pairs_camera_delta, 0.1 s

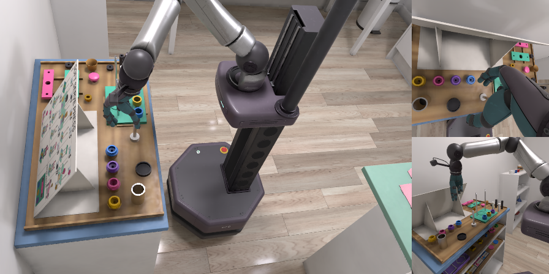R -245 -42 1075, 17 72 67, -91 -14 39, 72, tips 15 4 124, 24 90 126, 6 91 125, -10 40 66, -21 39 59. Base. Camera 1116, 17 -58 -79

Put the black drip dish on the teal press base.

position x=+20 y=+36 z=+31 rotation rx=+5.0 ry=-9.6 rz=-3.2 grip=+1 thumb thumb_x=+0 thumb_y=+0 thumb_z=+0 index index_x=+0 index_y=-1 index_z=+0 middle middle_x=+0 middle_y=+0 middle_z=+0 ring ring_x=+0 ring_y=+0 ring_z=+0 little little_x=+1 little_y=+0 little_z=+0 | base forward=+0 left=+0 turn_left=+0.0
